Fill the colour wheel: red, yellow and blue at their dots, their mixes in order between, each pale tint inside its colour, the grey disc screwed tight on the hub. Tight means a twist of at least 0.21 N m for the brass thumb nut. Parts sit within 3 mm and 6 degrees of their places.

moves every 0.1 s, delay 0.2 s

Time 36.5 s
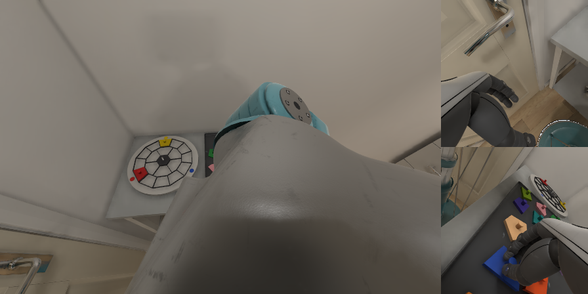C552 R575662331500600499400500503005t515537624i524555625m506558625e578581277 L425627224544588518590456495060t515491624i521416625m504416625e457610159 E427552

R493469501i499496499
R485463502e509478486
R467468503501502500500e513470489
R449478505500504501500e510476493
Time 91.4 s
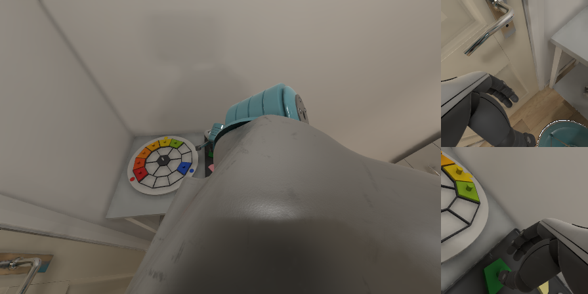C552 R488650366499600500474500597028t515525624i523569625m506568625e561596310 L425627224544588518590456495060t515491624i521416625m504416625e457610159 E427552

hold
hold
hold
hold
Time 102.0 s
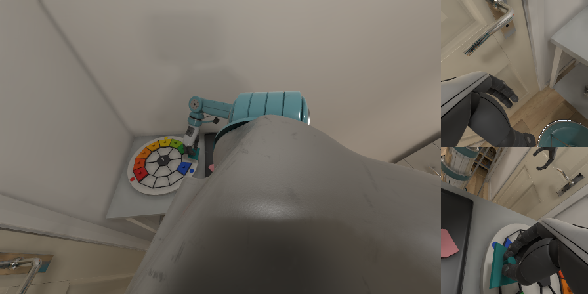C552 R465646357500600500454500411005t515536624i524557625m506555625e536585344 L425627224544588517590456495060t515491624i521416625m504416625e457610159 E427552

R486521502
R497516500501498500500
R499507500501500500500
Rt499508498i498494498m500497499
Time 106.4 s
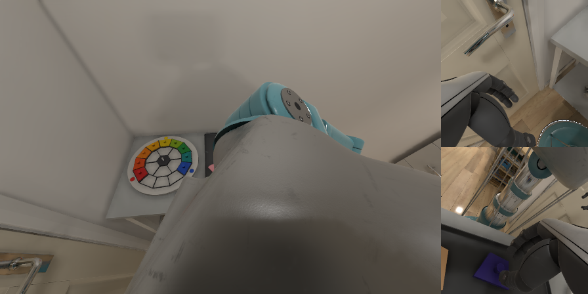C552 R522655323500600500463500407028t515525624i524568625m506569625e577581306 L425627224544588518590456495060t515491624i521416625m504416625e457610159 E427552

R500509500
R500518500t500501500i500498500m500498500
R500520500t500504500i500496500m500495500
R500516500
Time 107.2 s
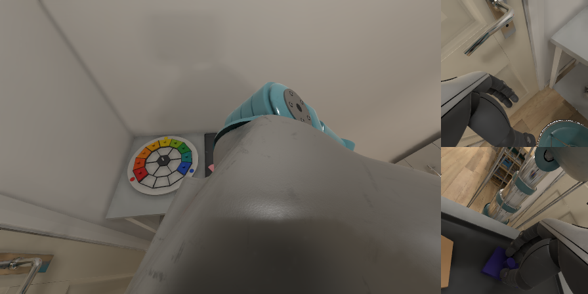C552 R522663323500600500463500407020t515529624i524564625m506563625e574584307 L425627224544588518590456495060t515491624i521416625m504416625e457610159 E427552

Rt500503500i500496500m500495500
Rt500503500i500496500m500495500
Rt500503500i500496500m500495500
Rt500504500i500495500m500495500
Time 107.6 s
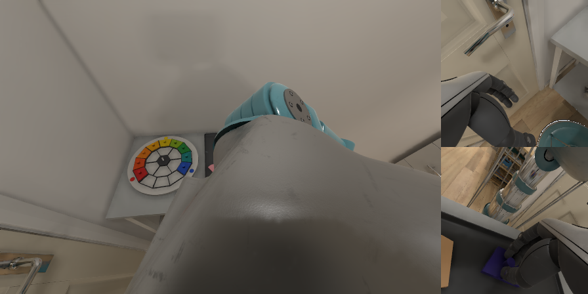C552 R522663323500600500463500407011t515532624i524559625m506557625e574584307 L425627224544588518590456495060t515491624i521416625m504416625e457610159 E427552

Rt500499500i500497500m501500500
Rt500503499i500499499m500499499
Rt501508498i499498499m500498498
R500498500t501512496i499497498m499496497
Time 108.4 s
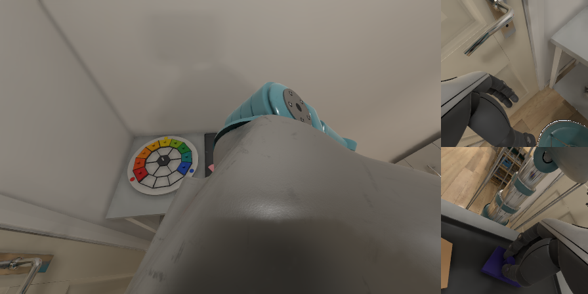C552 R522660323500600500463500407004t515536623i524557625m506552624e575583306 L425627224544588518590456495060t515491624i521416625m504416625e457610159 E427552

R475469502500522500500e496514479
R467479503500530500500e491520476
R463489503500534500500e488521478
R461495503500535500500e486521478
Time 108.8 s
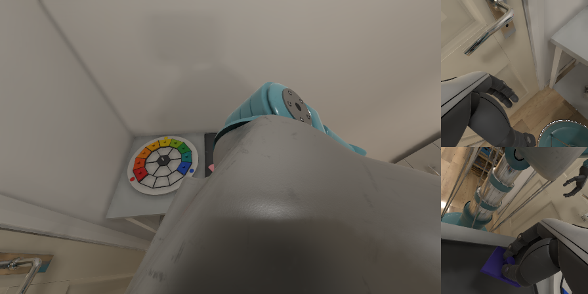C552 R514647324500600500442500418004t516535623i524556625m506552624e576583302 L425627224544588517590456495060t515491624i521416625m504416625e457610159 E427552

R461499503500535500500e486518481
R461499504500535501500e489512486
R461500504500535501500e493507493
R461500503500535500500e493507497
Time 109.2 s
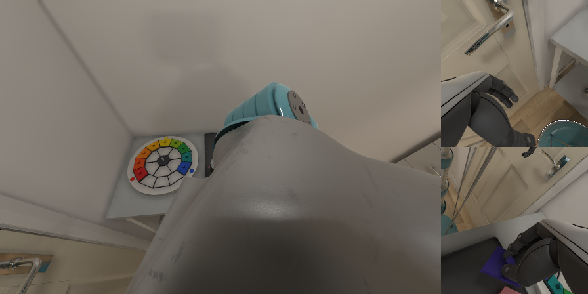C552 R496645326500600500407500462004t516535623i524556625m506552624e570593292 L425627224544588518590456495060t515491624i521416625m504416625e457610159 E427552

R461500503500535500500e489511497
R461500503501535501500e482517494
R460499503501535501500e474522490
R461499503500535501500e465525488
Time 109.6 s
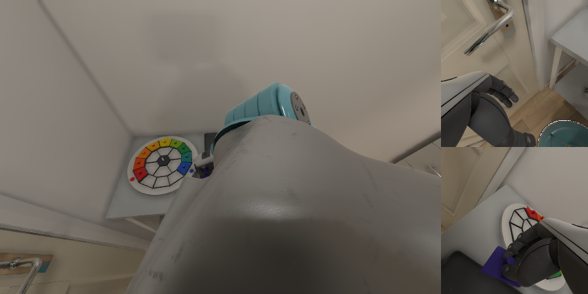C552 R481645327501600499400501506004t516535623i524556625m506552624e567596291 L425627224544588517590456495060t515491624i521416625m504416625e457610159 E427552

R461500503500535500500e459526488
R461501503500535500500t500508498i498493498m500498500e454525490
R461501503501535500500e451522494
R462504503501534500500e449518498
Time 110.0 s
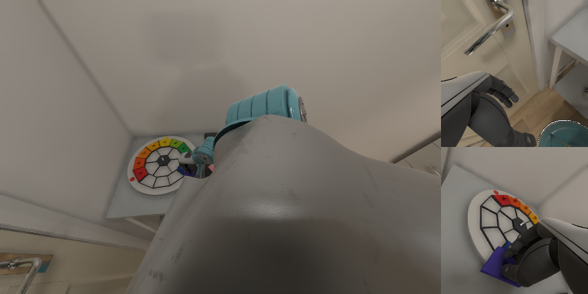C552 R465645329500600499416500554004t516535623i524556625m506552624e553606287 L425627224544588517590456495060t515491624i521416625m504416625e457610159 E427552

R463510504501531500500e451513503
R466517503500526500500e457508507
R478521502500515500500e476504511
R491521501e495501514
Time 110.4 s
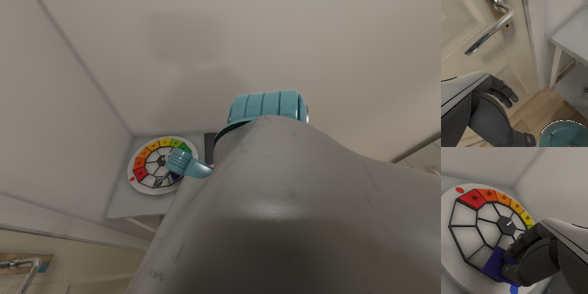C552 R449648330500600500450500587004t515535624i524556626m506552625e532614286 L425627224544588518590456495060t515491624i521416625m504416625e457610159 E427552

R499514501501501500500e503499510
hold
hold
hold
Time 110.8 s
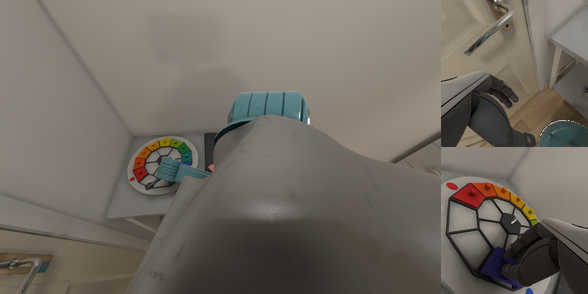C552 R445655330500600500458500591004t515535624i524556626m506552625e526615291 L425627224544588518590456495060t515491624i521416625m504416625e457610159 E427552

R500504501e502500504
R500507502499501500500e502500508
R500508501e503499509
R500506500e503499509
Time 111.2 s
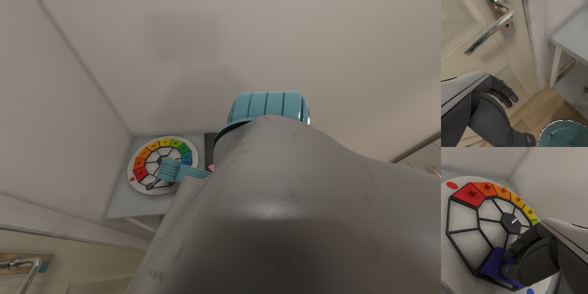C552 R445656331500600500458500591004t515535624i524556626m506552625e526614292 L425627224544588517590456495060t515491624i521416625m504416625e457610159 E427552

R500506500e503499509
R500505500e503499508
R500503500e502499505
hold
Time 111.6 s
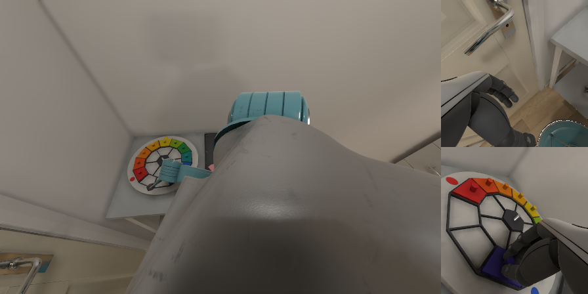C552 R445659331500600500459500591004t515535624i524556626m506552625e527614296 L425627224544588518590456495060t515491624i521416625m504416625e457610159 E427552

R500502500500500500500
hold
Rt500507498i499495498m500499500
Rt500502499i500498499m501500500
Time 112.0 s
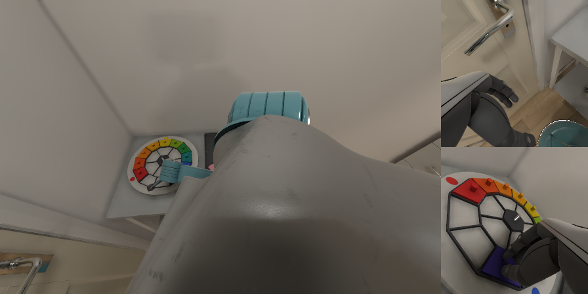C552 R445659331500600500459500591004t515534624i524555626m506551625e528614297 L425627224544588518590456495060t515491624i521416625m504416625e457610159 E427552

Rt500499500i500501500m500501500
Rt500499500i500502500m500502500
Rt500498500i500503500m500503500
Rt500498500i500503500m500503500
Rt500497500i500504501m500503500
Rt500497500
R501499500t500495500i500505501m499503500
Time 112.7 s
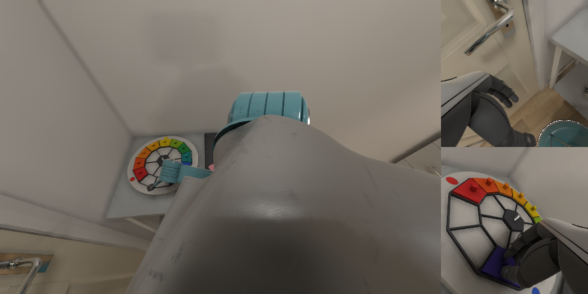C552 R445659331500600500459500591008t515533624i524557625m506554625e528614297 L425627224544588518590456495060t515491624i521416625m504416625e457610159 E427552

R502489501t501490500i500513500m500512500e503499508
R505477503t501493500i500513499m500512500e505498512
R517473511t500497500i500507499m501509500
R532477522500499500500t500501500i500501500
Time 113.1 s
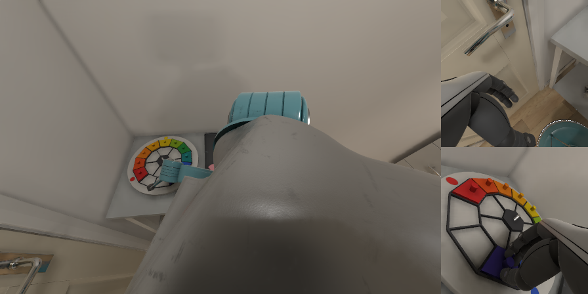C552 R445657331500600500459500591019t515527624i524563626m505559625e528614298 L425627224544588517590456495060t515491624i521416625m504416625e457610159 E427552

R544485533i500498500
R550493539500499500500
R552498540500499500500i500499500
R554500538500499500500
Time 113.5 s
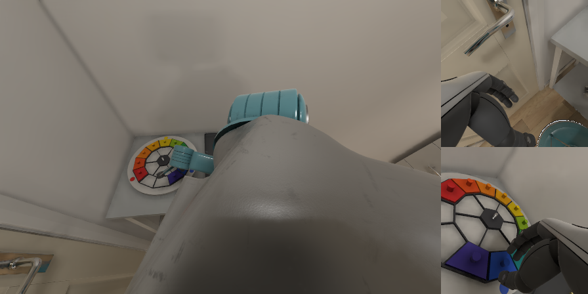C552 R460647342500600500458500591029t515525624i524569625m506568625e545607305 L425627224544588518590456495060t515491624i521416625m504416625e457610159 E427552

R557500533500499500500e549465507
R560500527500499499500
R563500517501498499500
R565501508
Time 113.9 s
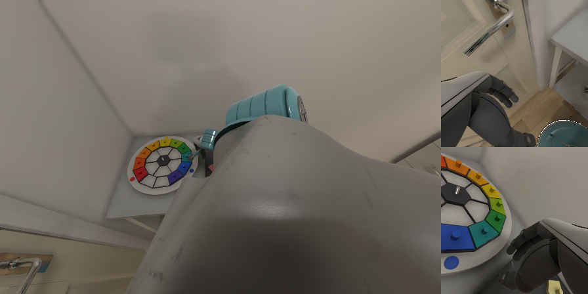C552 R480647355499600499457500590029t515525624i524569625m506568625e560597308 L425627224544588518590456495060t515491624i521416625m504416625e457610159 E427552

R565501497500499500500e537463465
R565501490500499500500e528471450
R565500484500499500500e522470448
R563501481500499500500e515473446
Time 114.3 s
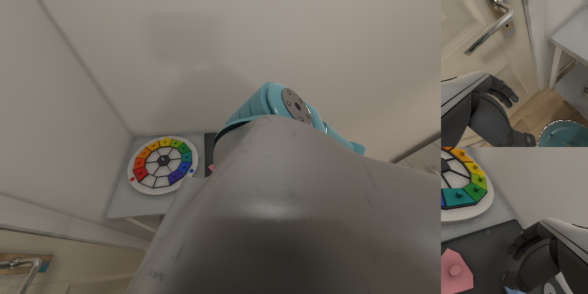C552 R507647359500600500454500589028t515525624i524569625m506568625e578581300 L425627224544588518590456495060t515491624i521416625m504416625e457610159 E427552

R559504481e503485446
R553508483500499500500e495496452
R538515489e495500474
R523520495
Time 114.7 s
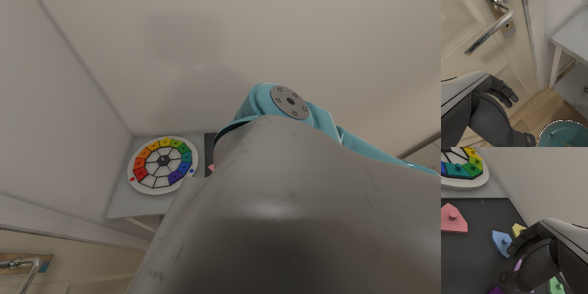C552 R533648352499600500453500588028t515525624i524569625m506568625e584571277 L425627224544588518590456495060t515491624i521416625m504416625e457610159 E427552

R510515499500500499500
R503506500
hold
hold
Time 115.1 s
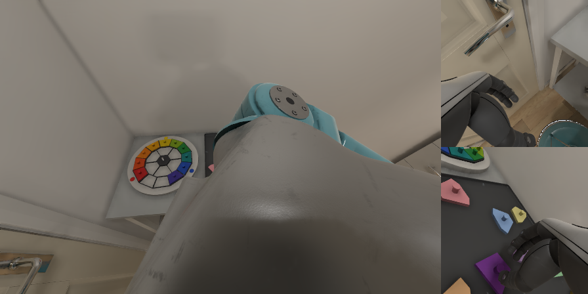C552 R545654348500600500453500588028t515525624i523569625m506568625e583570271 L425627224544588518590456495060t515491624i521416625m504416625e457610159 E427552

hold
hold
R499509500
R499518500t500501500i500498500m500498500
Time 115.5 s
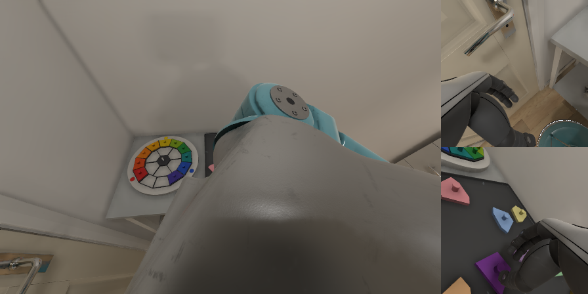C552 R545654348500600500453500588028t515525624i524569625m506568625e583571271 L425627224544588518590456495060t515491624i521416625m504416625e457610159 E427552

R500521501t500503500i500496500m500495500
R500517501
R500509500t500503500i500496500m500495500
R500503499t500503500i500496500m500495500
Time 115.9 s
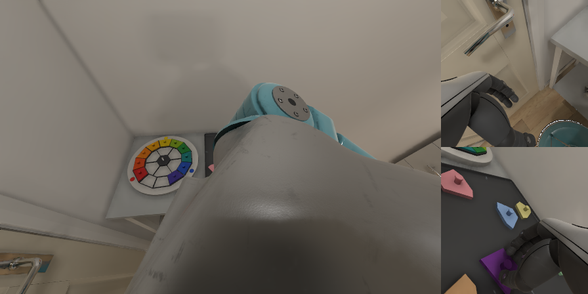C552 R545661349500600500453500588024t515526624i524566625m506565625e582574272 L425627224544588518590456495060t515491624i521416625m504416625e457610159 E427552

Ri500496500m500495500
Rt500503500i500496500m500495500
Rt500503500i500496500m500495500
Rt500503500i500496500m500495500
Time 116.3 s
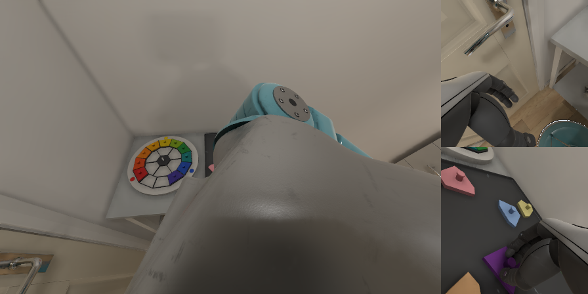C552 R545663349500600500453500588016t516529624i524561625m506559625e581575273 L425627224544588518590456495060t515491624i521416625m504416625e457610159 E427552

Rt499503500i500496500m500495500
Rt499503500i500496500m500495500
Rt500499500i500495500
Rt500502499i500499499m500499499
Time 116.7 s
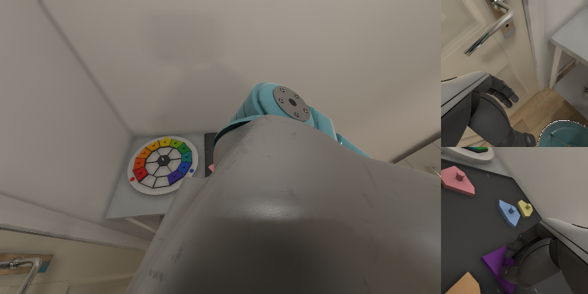C552 R545663349500600500453500588008t515532624i524557625m506554626e581575273 L425627224544588518590456495060t515491624i521416625m504416625e457610159 E427552

Rt501507498i499499499m500499498
Rt501512497i499498499m500498498
Ri499496498m499497498
R500498500i499494498m499496498
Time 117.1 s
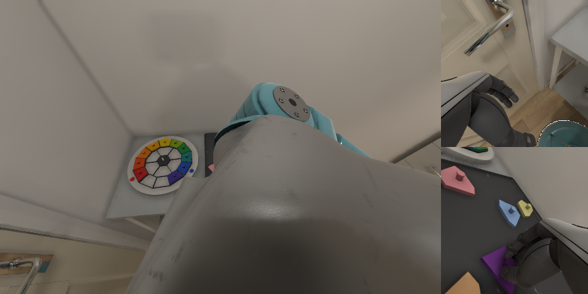C552 R545663349500600500453500588006t515533624i524556625m507552625e581575273 L425627224544588518590456495060t515491624i521416625m504416625e457610159 E427552

R500491500
R499481500i499493498m500497499
R493470500t501504499i499495498m500499500
R485464499
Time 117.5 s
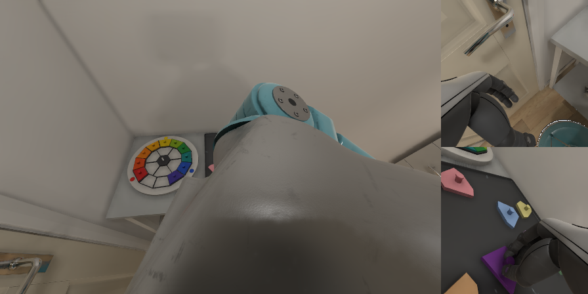C552 R545660349500600500453500588004t515535623i524557625m506550624e582574273 L425627224544588517590456495060t515491624i521416625m504416625e457610159 E427552

R468468499t501505499e499501496
R450477500500501500500e493516504
R439487501500502500500t501506498i499494498e481536507
R437495501500503500500t501507498
